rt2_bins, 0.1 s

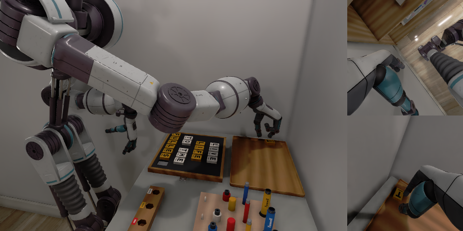R 789 252 885, -3 11 -99, 100 10 -1, 12, tips 21 35 153, 23 81 155, 9 54 93. L 62 233 768, -77 10 -63, -63 -2 78, 119, tips 21 14 152, 30 -130 154, 6 -130 154. Base. Camera 603 -848 1374, -20 91 -36, 98 22 1

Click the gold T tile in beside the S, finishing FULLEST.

0 133 131 125 127 128 129 228 128 128 128 128 128 128 128 128 128 128 128 128 128 128 128 0 128 128 128 128 128 128 128 128 128 128 128 128
